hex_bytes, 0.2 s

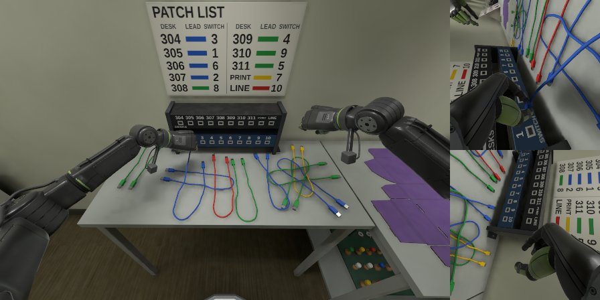R 302 340 485, 33 71 62, -88 0 47, 15, tips 15 25 125, 15 67 126, 6 43 74, -10 40 66, -22 39 60. L -144 465 534, 1 74 68, -100 0 1, 2, tips 15 -35 124, 16 -58 126, 6 -45 63, -10 -41 57, -22 -41 51. Base. Head 0 42. Camera 1350, 0 67 75, 100 0 0

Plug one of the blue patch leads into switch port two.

7FF7FD802800800800D848008008008008008008008008008008008008008008007F77F58238047EF80AFFF800800800800800800800800800800800800800800800800800800800800
